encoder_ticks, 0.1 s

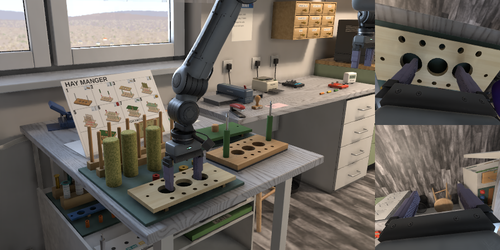R joints 64 73 -85 143 -84 -20 158, 254 -299 1043, 0 0 -100, 0 100 0, 94. L joints 50 75 -126 64 -15 16 99, 197 686 794, 0 0 -100, -7 100 0, 94. Torso joints 576. Base. Camera -559 1207 1253, 78 -55 -30, -58 -82 0
2776,2883,1083,3670,1097,1819,3843,94,2616,2901,611,2772,1877,2231,3171,94,576,0,0,2048

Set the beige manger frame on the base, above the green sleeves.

2776,2883,1083,3670,1097,1819,3842,94,2585,2875,616,2741,1900,2240,3189,93,576,0,0,2048
